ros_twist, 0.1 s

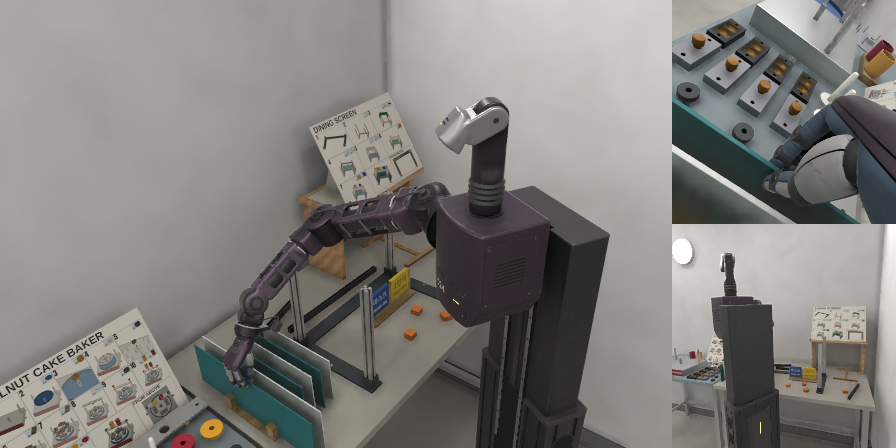R 533 -254 132, -11 13 -99, 86 50 -3, 0, tips 13 34 105, 17 45 105, 4 45 105, -11 45 103, -24 44 92. Base. Camera 603 815 1157, -26 -83 -50, -94 33 -7

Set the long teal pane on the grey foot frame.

twist: {linear: {x: 0.002, y: 0.005, z: 0.030}, angular: {x: 0.05, y: 0.03, z: 0.33}}
gripper: {position: 0.000}
thumb: {thumb_x: 0.000, thumb_y: 0.000, thumb_z: 0.000}
index: {index_x: 0.000, index_y: 0.000, index_z: 0.000}
middle: {middle_x: 0.000, middle_y: 0.000, middle_z: 0.000}
ring: {ring_x: 0.000, ring_y: 0.000, ring_z: 0.000}
little: {little_x: 0.000, little_y: 0.000, little_z: 0.000}
cmd_vel: {linear: {x: 0.000, y: 0.000}, angular: {z: 0.00}}
